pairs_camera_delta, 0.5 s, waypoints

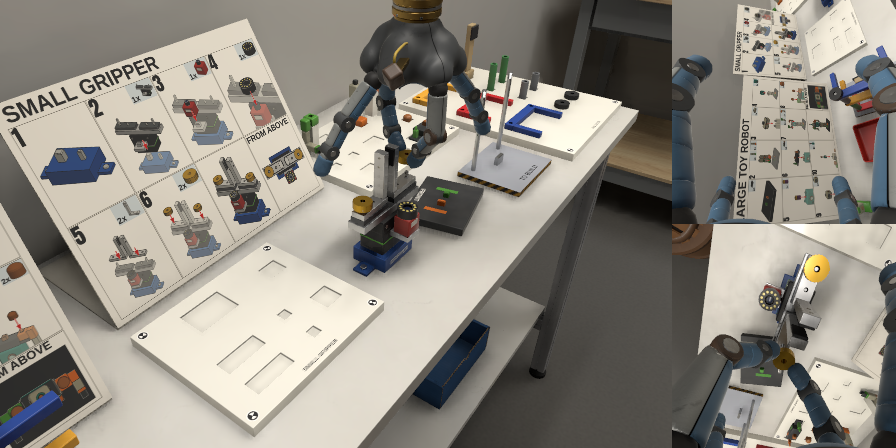R 98 -103 809, 1 82 57, -45 -51 73, 20, tips 0 -20 179, 129 0 170, 0 20 178, -130 0 169. L -340 74 250, 10 -9 99, 96 26 -7, 195, tips 0 110 179, 110 0 179, 0 -110 179, -110 0 179. Camera 1387, -1 -81 -58

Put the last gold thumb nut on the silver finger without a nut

R: position x=+1 y=+7 z=+4 rotation rx=+0.2 ry=+0.0 rz=+0.1 grip=-15 thumb thumb_x=+0 thumb_y=+4 thumb_z=-2 index index_x=+1 index_y=+0 index_z=+0 middle middle_x=+0 middle_y=-5 middle_z=-2 ring ring_x=+0 ring_y=+0 ring_z=+0 | L: position x=+1 y=+0 z=+0
